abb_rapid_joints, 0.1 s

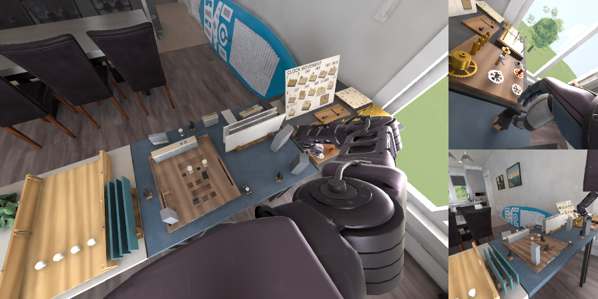R joints 46 71 -98 67 52 -61 137, 292 -598 82, -2 -6 -100, -37 -93 6, 24, tips 13 21 105, 20 57 106, 5 58 105, -8 34 56, -18 33 50. Torso joints 800. Base. Head -25 58. Camera 112 -33 747, 48 -22 -85, -42 -91 0
MoveAbsJ [45.6,70.5,-98.2,66.6,51.6,-60.7,136.9], vmax, fine, tool0;
g_MoveTo 24.1;
Set_thumb [12.6,20.7,104.5];
Set_index [19.5,56.9,105.7];
Set_middle [5.2,58.0,105.1];
Set_ring [-8.4,33.8,55.8];
Set_little [-17.6,32.9,50.0];
Set_torso [799.9];
Set_base [0.0,0.0,0.0];
Set_head [-24.9,58.0];

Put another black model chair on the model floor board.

MoveAbsJ [43.3,67.1,-98.1,61.5,52.1,-58.0,136.9], vmax, fine, tool0;
g_MoveTo 20.2;
Set_thumb [12.5,22.5,104.5];
Set_index [19.5,55.1,105.6];
Set_middle [5.2,56.4,105.0];
Set_little [-17.4,32.9,50.2];
Set_base [0.1,0.0,0.0];
Set_head [-24.8,58.0];
